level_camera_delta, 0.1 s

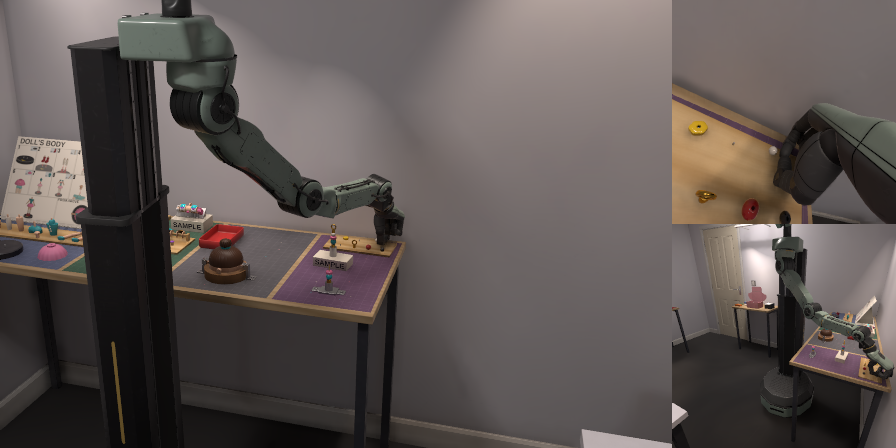R 175 831 2081, 0 100 2, 46 -1 89, 0, tips 22 44 128, 26 60 130, 9 54 76, -13 52 68. Base. Camera 1637, 1 35 94, 100 -2 0

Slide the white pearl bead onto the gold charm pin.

R498494494500500500500t500501499i499503501m500499505r500498504 B500500500
